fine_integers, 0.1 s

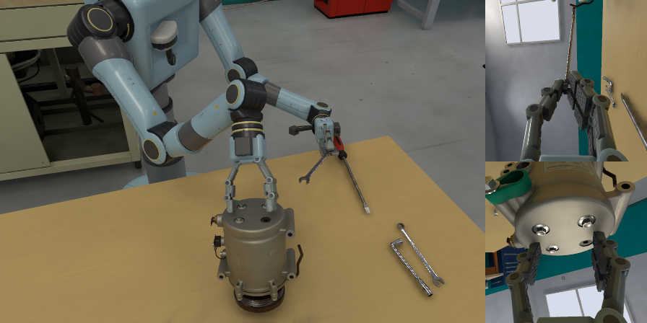R 617 -454 235, 39 -62 -68, 92 33 23, 67. L 666 -60 122, 44 -88 15, 19 -8 -98, 5. Camera 851 -938 824, -35 67 -65, 88 47 1
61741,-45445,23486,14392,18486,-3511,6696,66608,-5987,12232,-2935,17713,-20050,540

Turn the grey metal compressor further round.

62405,-45558,22443,12175,19965,-3217,6584,66375,-6127,13387,-2944,17704,-20080,0
